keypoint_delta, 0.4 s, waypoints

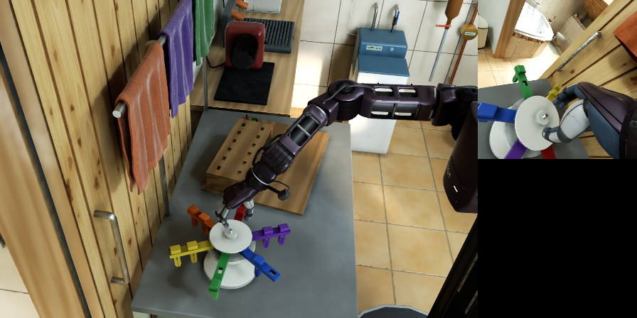R 8 903 826, -4 100 3, -95 -3 -32, 43, tips 13 11 104, 20 67 105, 6 67 105, -9 34 55, -18 33 50. Base. Camera 1093, 1 65 76, 100 -2 0

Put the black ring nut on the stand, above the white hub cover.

R500500502504500502496500499t500500500i500500500m500500500r500500500l500500499 B495418565
